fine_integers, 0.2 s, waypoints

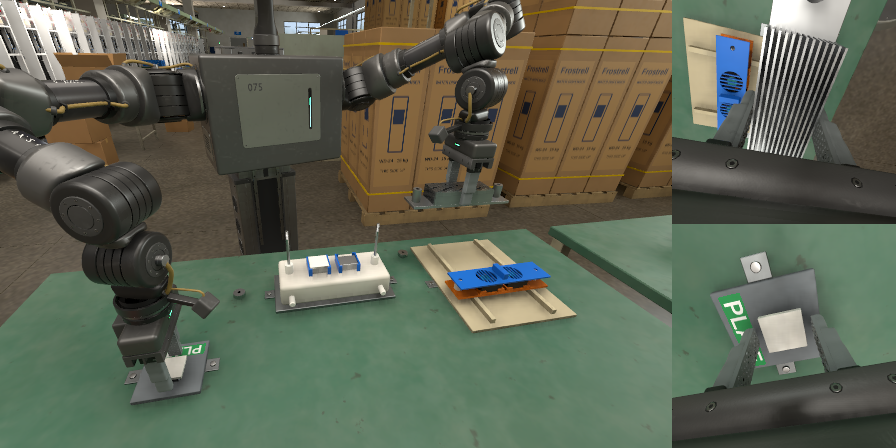R 511 -349 30, 0 0 -100, 96 -30 0, 54. L 506 253 210, 0 0 -100, -95 31 0, 54. Base. Camera 919 -281 472, -76 43 -48, 48 88 2
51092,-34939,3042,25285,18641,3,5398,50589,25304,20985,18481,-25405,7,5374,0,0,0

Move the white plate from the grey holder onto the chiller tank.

51034,-34930,3099,25283,18640,14,4998,50557,25286,21127,18484,-25409,7,4373,0,0,4
